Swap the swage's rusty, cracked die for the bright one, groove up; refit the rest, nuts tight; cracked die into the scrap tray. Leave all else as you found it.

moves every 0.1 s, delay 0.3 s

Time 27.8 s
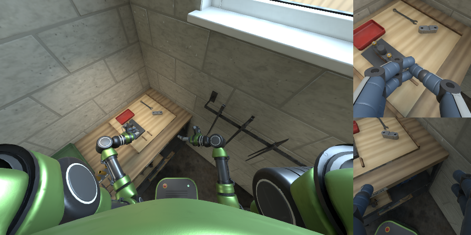C558 R518685337469567567591500542124t500429645i512570647m488570647e554652220 L425685342507567574600500491000t500503644i512496646m488496646e453654231 E500558

B509481572
B511480577
B511479581
B511478585
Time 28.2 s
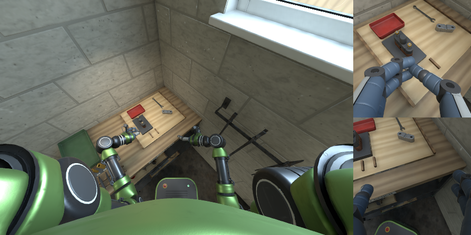C558 R518685337469567567591500542124t500429645i512570647m488570647e553652221 L425685342507567574600500491000t500503644i512496646m488496646e453654231 E500558

B511477587
B512477588
B512477588
B512477588
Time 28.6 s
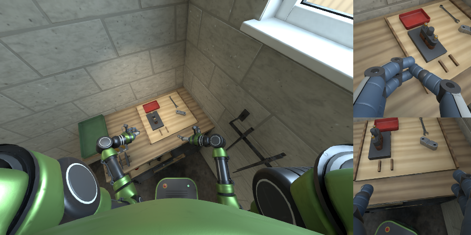C558 R518685337469567567591500542124t500429645i512570647m488570647e554652220 L425685342507567574600500491000t500503644i512496646m488496646e453654231 E500558

B512477588
B512478586
B511479583
B510479580
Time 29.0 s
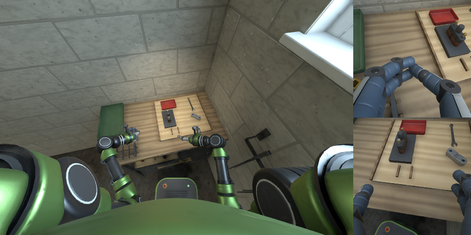C558 R518685337469567567591500542124t500429645i512570647m488570647e553652221 L425685342507567574600500491000t500503644i512496646m488496646e453654232 E500558

B510480576
B509481571
B508483565
B507484559
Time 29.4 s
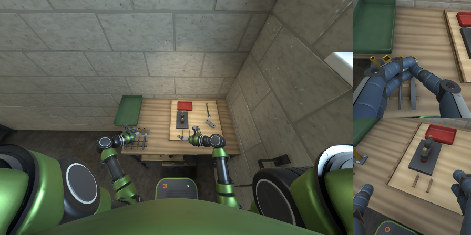C558 R518685337469567567591500542124t500429645i512570647m488570647e553652220 L425685342507567574600500491000t500503644i512496646m488496646e452654231 E500558

B507486552
B506488545
B505490537
B503492530
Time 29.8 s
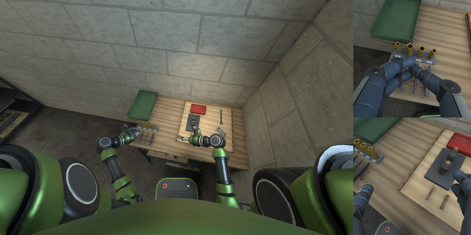C558 R518685337469567567591500542124t500429645i512570647m488570647e553652220 L425685342507567574600500491000t500503644i512496646m488496646e452654231 E500558

B502494521
B501497513
hold
hold
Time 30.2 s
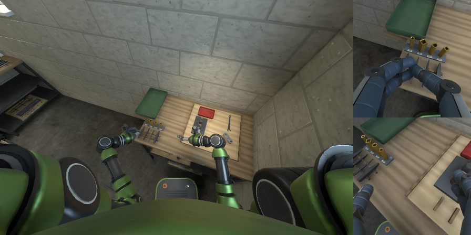C558 R518685337469567567591500542124t500429645i512570647m488570647e553652220 L425685342507567574600500491000t500503644i512496646m488496646e452654231 E500558

hold
hold
hold
R507505505497505500500
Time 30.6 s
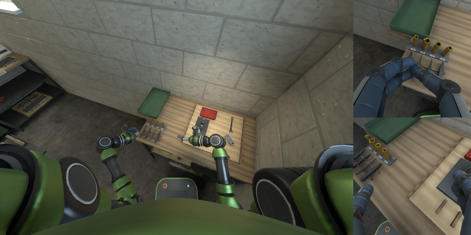C558 R518685337469567567591500542124t500429645i512570647m488570647e553652220 L425685342507567574600500491000t500503644i512496646m488496646e453654231 E500558

R514511512493510500500
R524520522487517500500
R532527530483523499500
R538532535479527499500
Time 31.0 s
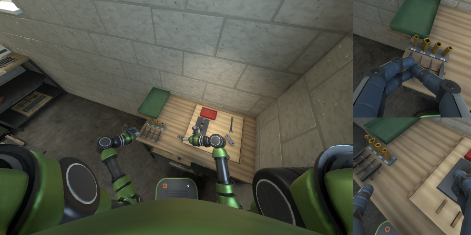C558 R518685337469567567591500542124t500429645i512570647m488570647e553652220 L425685342507567574600500491000t500503644i512496646m488496646e453654231 E500558

R541534538478530499500
R542535539477530499500
R542535539478531499500
R541534538478529499500
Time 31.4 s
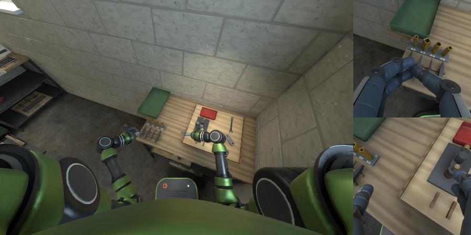C558 R527693345483578560598505521124t500429645i512570647m488570647e553654229 L425685342507567574600500491000t500503644i512496646m488496646e453654231 E500558

R538532536480528499500
R532526529483523499500
R524519522487518499500
R515511512
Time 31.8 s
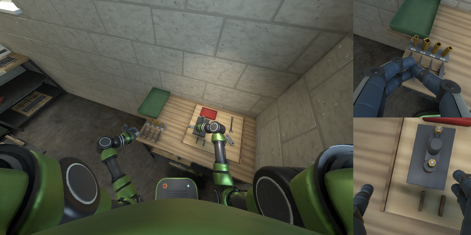C558 R541705357501591542599505487124t500429645i512570647m488570647e553656245 L425685342507567574600500491000t500503644i512496646m488496646e453654231 E500558

hold
hold
hold
hold
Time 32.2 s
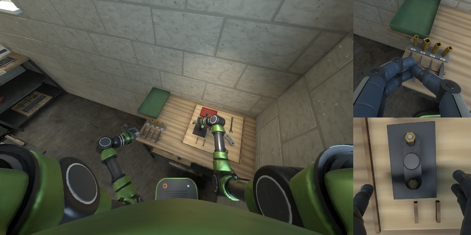C558 R549712365509596525594501465124t500429645i512570647m488570647e554655258 L425685341507567574600500491000t500503644i512496646m488496646e453654231 E500558

R500499500500500500500
R499507500
R499520500
R498534499
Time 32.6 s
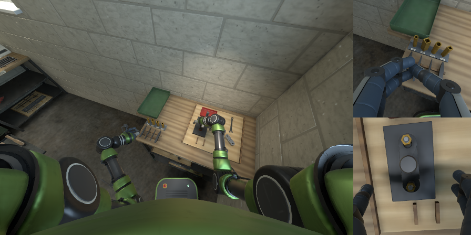C558 R550713365509597524593500464124t500429645i512570647m488570647e554655259 L425685342507567574600500491000t500503644i512496646m488496646e453654231 E500558

R499543499
R499543499
R500536499
R500525499
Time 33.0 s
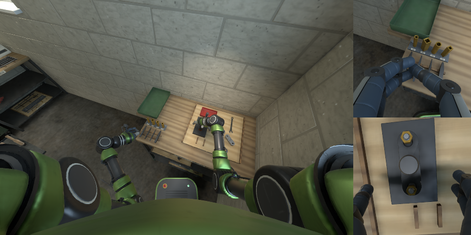C558 R550718365509597524593500464124t500429645i512570647m488570647e554655260 L425685342507567574600500491000t500503644i512496646m488496646e453654231 E500558

hold
R500505499500501500500
R500501499
hold
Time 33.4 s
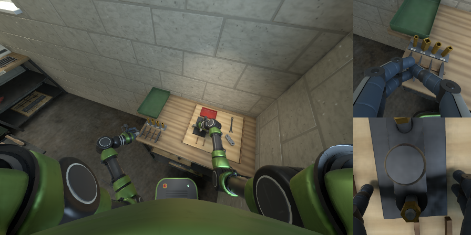C558 R550730365509597524593500464124t500429645i512570647m488570647e554654262 L425685342507567574600500491000t500503644i512496646m488496646e453654231 E500558

hold
Rt500505500i500496500m500496500
Rt500512500i500488500m500488500
Rt500512500i500488500m500488500
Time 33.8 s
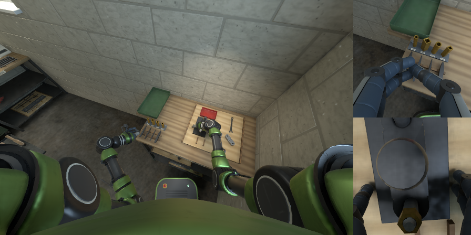C558 R550732365510597524593500463124t500429645i512570647m488570647e554654262 L425685342507567574600500491000t500503644i512496646m488496646e453654231 E500558

Rt500512500i500489500m500489500
Rt500505501i500497501m500497501
Rt500519503i500487503m500487503
Rt500532502i500476503m500476503
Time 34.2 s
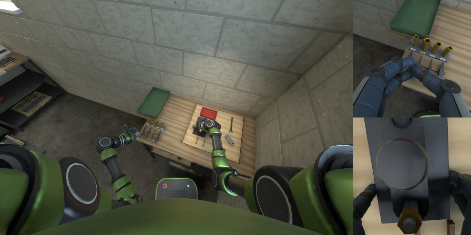C558 R550732365510597524593500463107t500438645i512561646m488561646e554654262 L425685342507567574600500491000t500503644i512496646m488496646e453654231 E500558

Rt500535500i500473502m500473502
Rt500536499i500471501m500471501
hold
Rt500535499
hold
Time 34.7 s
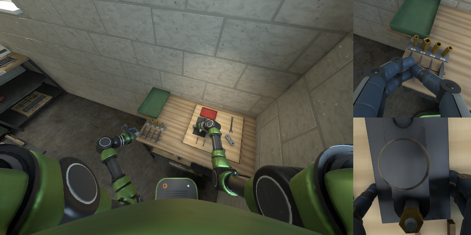C558 R550732365510597524593500463104t500440646i512561647m488561647e554654262 L425685341507567574600500491000t500503644i512496646m488496646e453654231 E500558

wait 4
R502499498
R509499496
R517499493
R525499491500499500500
R530499489i500475500m500475500
R532499488
R533499488
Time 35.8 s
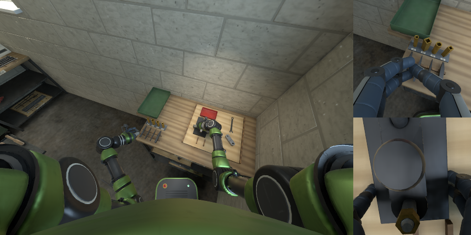C558 R552732364510597523593499464104t500437645i512558648m488558647e555654262 L426685341507567574600500491000t500503644i512496646m488496646e453654230 E500558

R533499488501500501500
R533499489501499501500
R532499489501498501500t500540500i500478501m500478501
R532499488500497501500
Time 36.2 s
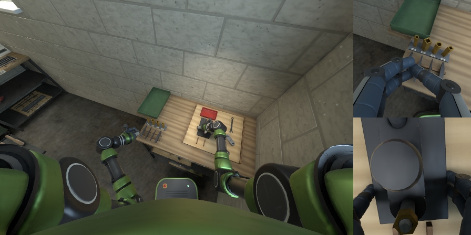C558 R560732361510597524594499466104t500436645i512557647m488557647e556654260 L426685341507567574600500491000t500503644i512496646m488496646e453654230 E500558

R532499488500495501500
R532499487500492501500
R532499487501489501500
R530499487501486501500
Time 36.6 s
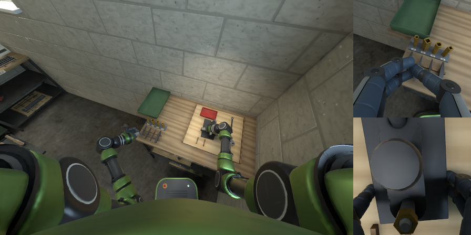C558 R569732358508597524595499470104t500437645i512557648m488557647e558654259 L426685341507567574600500491000t500503644i512496646m488496646e454654231 E500558

R526499488500482501500
R521499489500479501500
R515499492500477501500
R509499494500475501500
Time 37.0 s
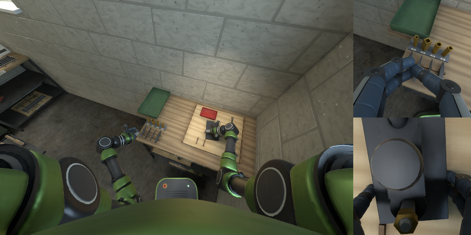C558 R577732355505597525598499482104t500437645i512557648m488558647e559654260 L425685341507567574600500491000t500503644i512496646m488496646e453654231 E500558

R505499495500473501500
R501499497500471501500i500473501m500474501
R498499498500470500500
R495499501500469500500t500536499i500469501m500473501
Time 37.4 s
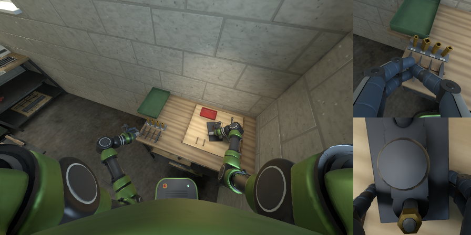C558 R580732353499597526600500504104t500440645i512561647m488560647e562653264 L425685341507567574600500491000t500503644i512496646m488496646e453654231 E500558

R492499502500469500500
R490499503500468500500
R488499503500468500500
R487499504500468500500
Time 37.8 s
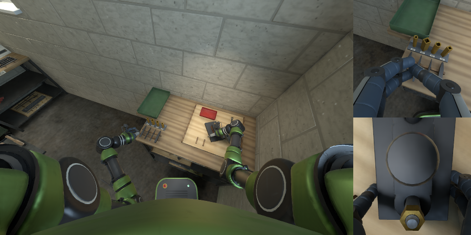C558 R580732353492597524595500530104t500441645i512563646m488561647e564652270 L425685342507567574600500491000t500503644i512496646m488496646e452654231 E500558

R487499505500468500500
R487499506500468500500
R487499507500468500500
R487499508500468500500
